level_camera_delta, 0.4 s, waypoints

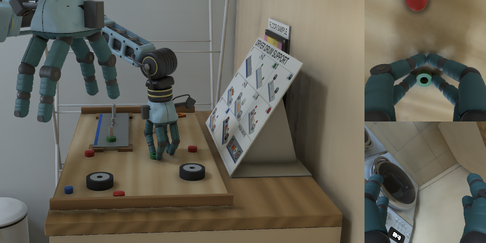R -141 169 662, 0 100 0, 50 0 87, 112, tips 19 -66 131, 19 66 131, -19 66 131, -19 -66 131. L -42 450 1237, 5 100 2, 42 0 -91, 0, tips 19 9 128, 19 -6 126, -19 -20 131, -19 17 130. Base. Camera 473, 0 29 96, 100 -1 0

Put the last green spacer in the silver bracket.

R500500500500500500500i500500500m500500500 L500479499500500500520t500509503i500488505m500505501r500502502 B500500500
